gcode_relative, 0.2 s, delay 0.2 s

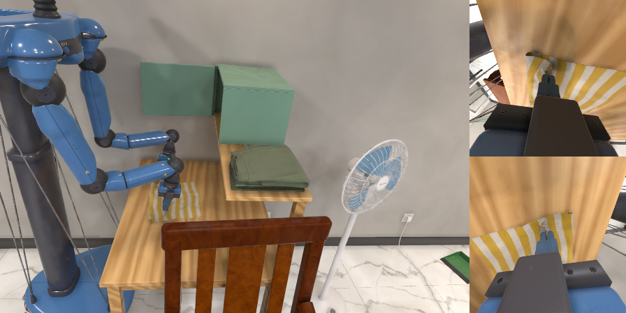R 408 -30 60, -19 -2 -98, -97 -14 19, 2. L 374 219 62, -16 -33 -93, 98 8 -20, 2. Base. Camera 528 -1119 932, 14 87 -47, 99 -10 10

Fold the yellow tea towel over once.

T1 G91 G1 X-20.5 Y-2.9 Z18.6 A0.6 B-3.0 C0.0 S0.3
T2 G91 G1 X-20.0 Y-3.3 Z19.1 A1.5 B-1.8 C0.5 S1.4
